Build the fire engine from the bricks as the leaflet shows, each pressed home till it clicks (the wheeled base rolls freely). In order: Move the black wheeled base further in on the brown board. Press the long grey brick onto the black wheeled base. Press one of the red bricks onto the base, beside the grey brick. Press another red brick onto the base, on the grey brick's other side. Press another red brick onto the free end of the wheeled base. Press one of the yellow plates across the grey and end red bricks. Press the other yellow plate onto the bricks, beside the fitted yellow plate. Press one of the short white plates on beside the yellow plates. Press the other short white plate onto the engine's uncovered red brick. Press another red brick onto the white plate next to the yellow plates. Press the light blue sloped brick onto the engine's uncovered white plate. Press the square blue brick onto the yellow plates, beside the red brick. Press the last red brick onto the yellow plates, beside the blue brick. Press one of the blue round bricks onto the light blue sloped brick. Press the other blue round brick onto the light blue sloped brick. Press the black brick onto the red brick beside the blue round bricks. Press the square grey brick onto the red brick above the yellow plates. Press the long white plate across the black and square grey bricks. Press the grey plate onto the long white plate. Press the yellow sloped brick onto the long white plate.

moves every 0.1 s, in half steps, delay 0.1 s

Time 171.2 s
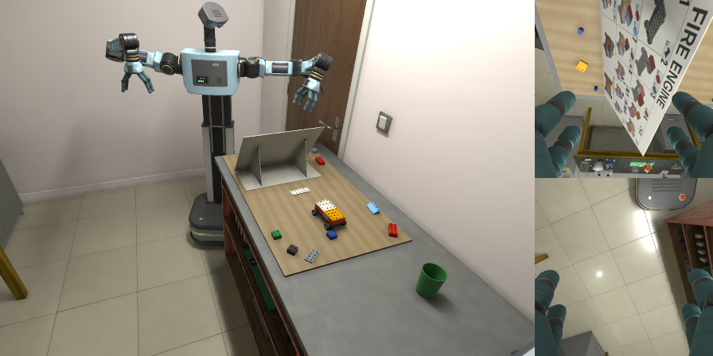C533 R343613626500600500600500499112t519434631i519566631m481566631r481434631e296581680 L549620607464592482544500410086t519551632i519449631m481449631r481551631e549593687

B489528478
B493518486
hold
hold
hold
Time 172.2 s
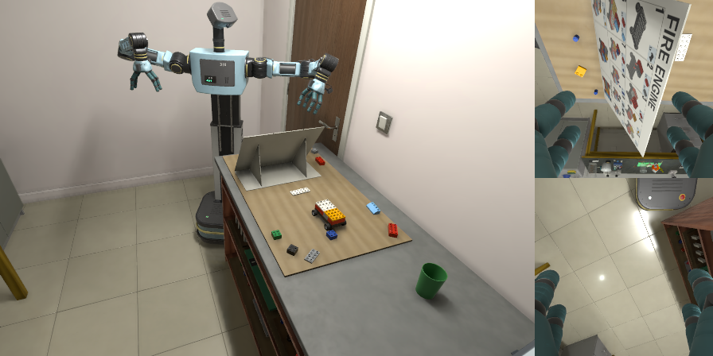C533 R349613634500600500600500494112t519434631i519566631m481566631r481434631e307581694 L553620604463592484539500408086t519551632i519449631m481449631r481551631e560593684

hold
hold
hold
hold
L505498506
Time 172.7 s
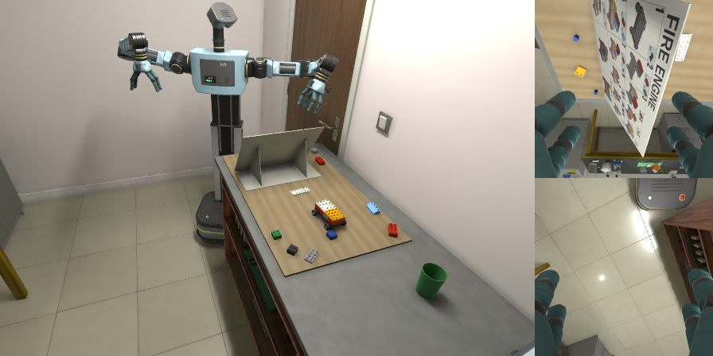C533 R349613634500600500600500494112t519434631i519566631m481566631r481434631e307581694 L553620604463592484539500408086t519551632i519449631m481449631r481551631e560593684

L524496522
L550496542500502500500
L580494567
L603498585502504499500
L612522590
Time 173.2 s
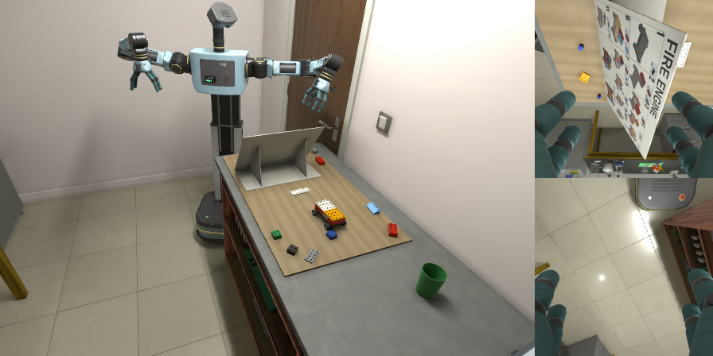C533 R349613633500600500600500494112t519434631i519566631m481566631r481434631e307581694 L561619610463592484538500408086t519551632i519449631m481449631r481551631e560593687

L607554587500504497500
L581596566500504497500
L553628545500504497500
L527652525500504497500
L510662513500504497500
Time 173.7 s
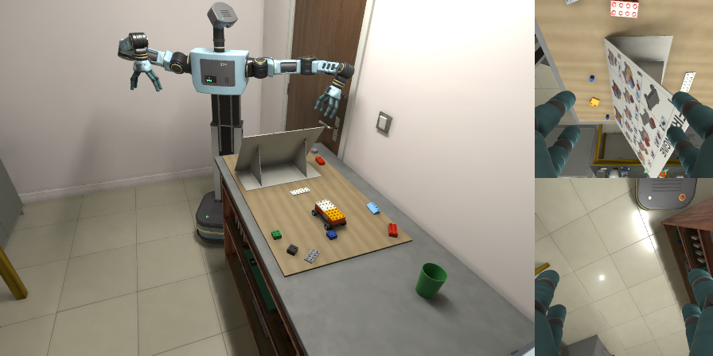C533 R349613634500600500600500494112t519434631i519566631m481566631r481434631e307581694 L577631622463592486536500407086t519551632i519449631m481449631r481551631e560591696

L503666508500504497500
L499666506500504497500
L499666506500504497500
L498664504
L500654503500504497500
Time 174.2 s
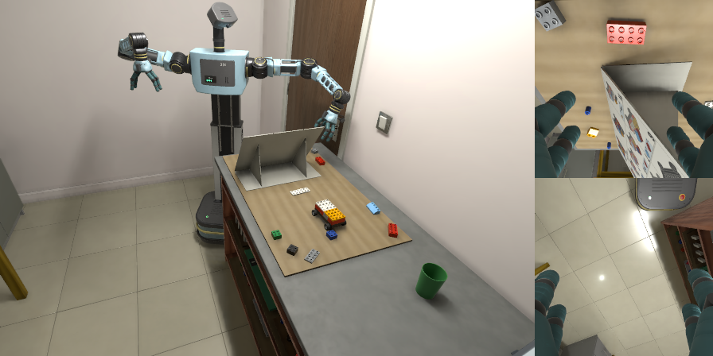C533 R349613634500600500600500494112t519434631i519566631m481566631r481434631e307581694 L579667624463592487533500406086t519551632i519449631m481449631r481551631e561593694

L500638503
L498614501499504496500
L498588501499502496500
L498554501
L497528502
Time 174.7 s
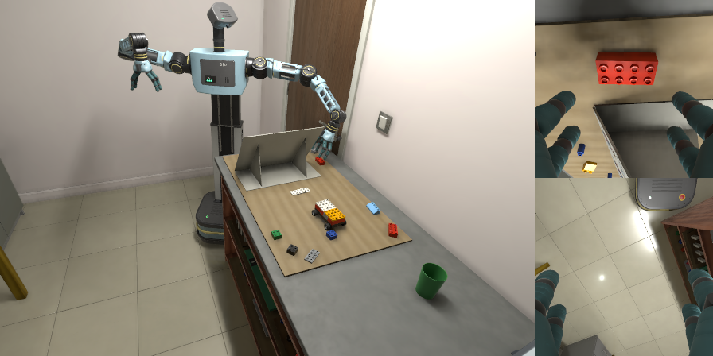C533 R349613634500600500600500494112t519434631i519566631m481566631r481434631e307581694 L579691624464592488531500405086t519551632i519449631m481449631r481551631e560601684

L497510502
hold
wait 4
L496496501
hold
hold
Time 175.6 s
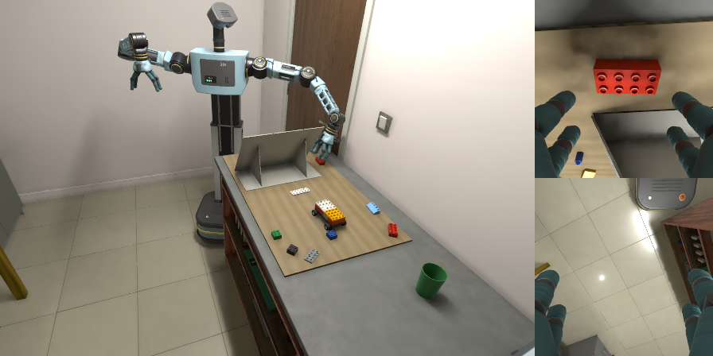C533 R349613634500600500600500494112t519434631i519566631m481566631r481434631e307581694 L579693624464593488531500405086t519551632i519449631m481449631r481551631e559602683

hold
hold
L500518500500502500500t500497500i500504500m500505500r500495500
L503536498
L503544498i500504500
L502536499500502500500t500497500i500504500m500503500r500497500
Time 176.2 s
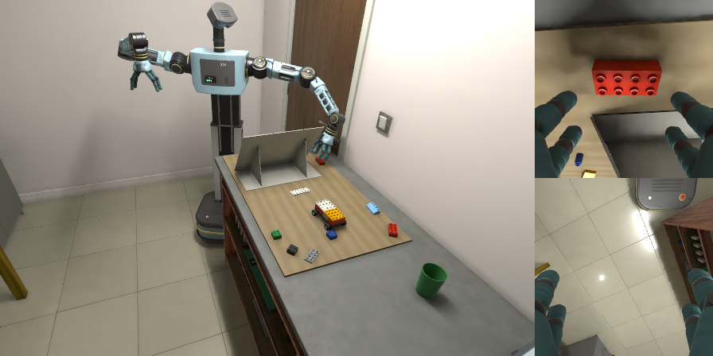C533 R349613634500600500600500494112t519434631i519566631m481566631r481434631e307581694 L578694624464593489530500405084t519550632i519450631m481451631r481549631e559603681

L500522503t500497500
Lt500499500i500503500m500504500r500496500
L498502504t500492500i500514500m500515500r500485500
Lt500498500i500505500m500505500r500495500
Lt500491499i500514499m500512499r500488499
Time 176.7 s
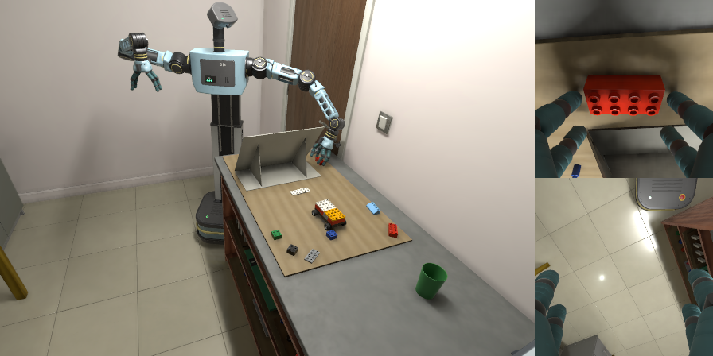C533 R349613634500600500600500494112t519434631i519566631m481566631r481434631e307581694 L579700623464593489529500404073t519545632i519456631m481458631r481542631e558607678

Lt500503500i500494500m500493500r500507500
Lr500508500
Lt500505500i500490500
Lt500502500i500495500
Lt500495500i500506500m500506500r500494500
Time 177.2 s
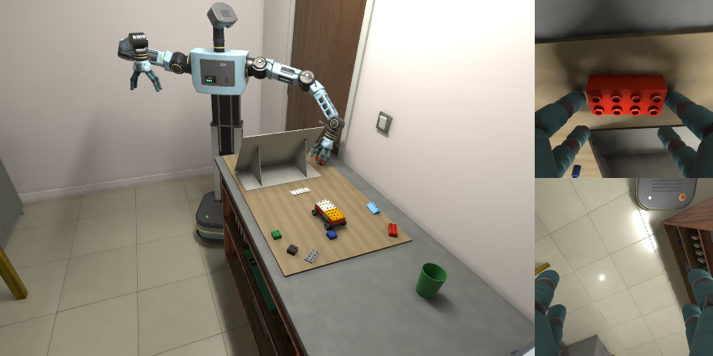C533 R349613634500600500600500494112t519434631i519566631m481566631r481434631e307581694 L579700623464593489529500404070t519544632i519458632m481459631r481542631e558607678

Lt500489500i500511500m500511500r500489500
Lt500489500r500489500
Lt500489500i500511500m500512500r500489500
Lt500502500i500499500m500512500r500488500
Lm500512500r500488500
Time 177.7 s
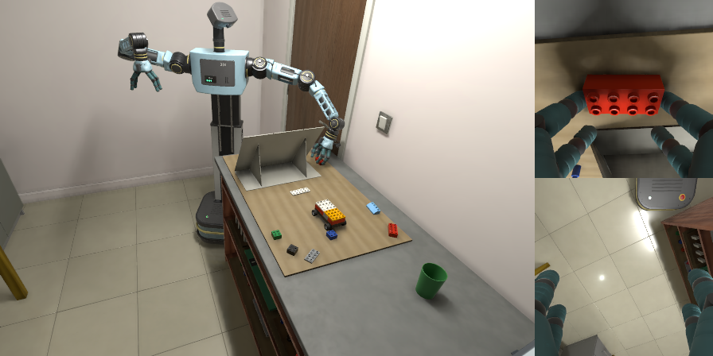C533 R349613634500600500600500494112t519434631i519566631m481566631r481434631e307581694 L579700623464593489529500404060t519537632i519461632m481467632r481534631e558607678

Lt500499499i500501499m500505499r500494499
Lt500487498i500518498m500514496r500487496
L500498500t500475494i500535491m500527488r500474488
L500492500t500469491i500546484m500536481r500465482
L498482501m500527484r500473485
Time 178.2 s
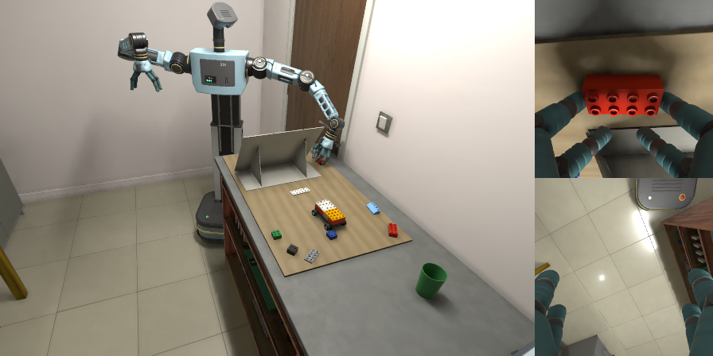C533 R349613634500600500600500494112t519434631i519566631m481566631r481434631e307581694 L579700623464593489529500404058t519536631i519462631m481485629r481516628e558607678

L500464503t500468490i500548481m500518489r500482490
L498448504500498500500t500469491m500517490
L496428505500494500500
L492410509502488499500
Re500498500 L487384515500478497500e512444581
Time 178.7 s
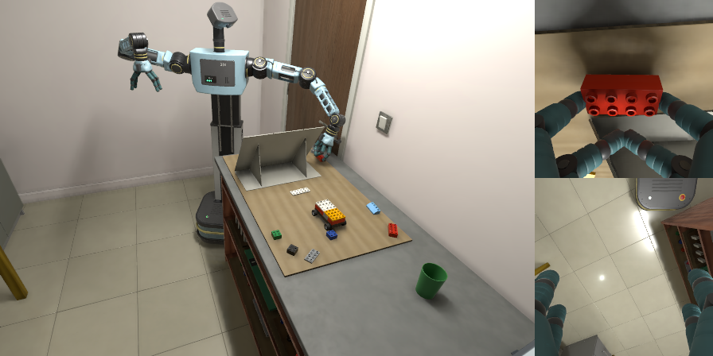C533 R349613634500600500600500494112t519434631i519566631m481566631r481434631e307581694 L579694623464593489530500405056t519534630i519462631m481495624r481506624e559603682

L482362522500472497500
L478346530500468497500
L474340532502466499500
L474334532502464499500
L474334532502464499500
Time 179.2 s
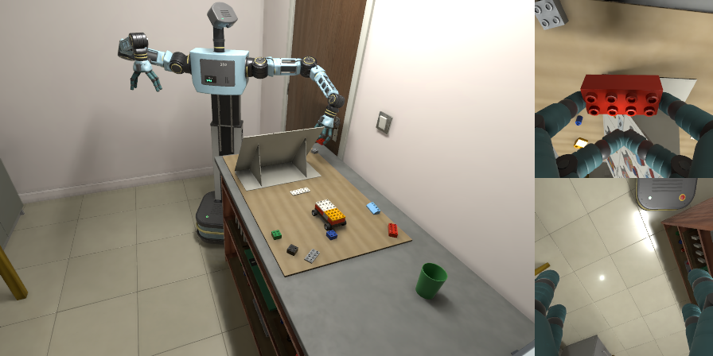C533 R349613634500600500600500494112t519434631i519566631m481566631r481434631e307581694 L576668627469594483547499411056t519534630i519462631m481495625r481505625e560591700

L474332532502464499500e479462574
L476334531503464500500e477468566
L476344531503464500500e479472551
L478360527503466500500e482476539
L481384525503470500500e485480529
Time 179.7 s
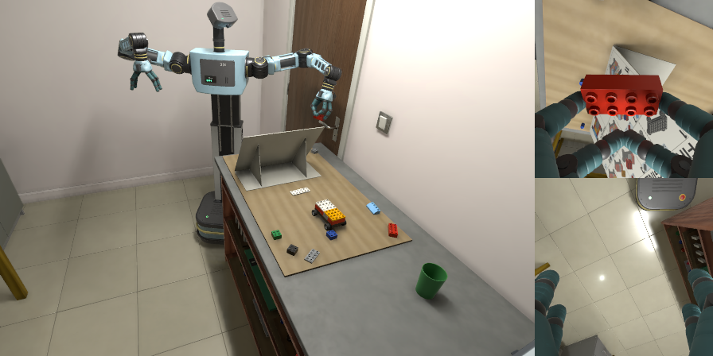C533 R349613634500600500600500494112t519434631i519566631m481566631r481434631e307581694 L572639632475594478565499424056t519534630i519462631m481495625r481505625e556583716

L485408517503476500500
L490442510
L495468506501492502500
L498488504
hold
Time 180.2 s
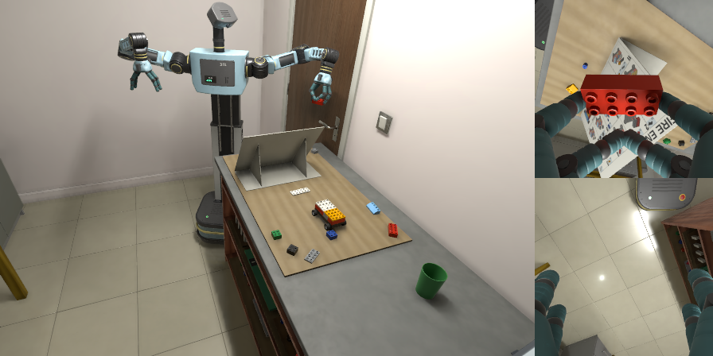C533 R349613634500600500600500494112t519434631i519566631m481566631r481434631e307581694 L569619635480595475577500437056t519534630i519462631m481495625r481505625e554580720

hold
hold
hold
B501498501
B504490504
B509480509
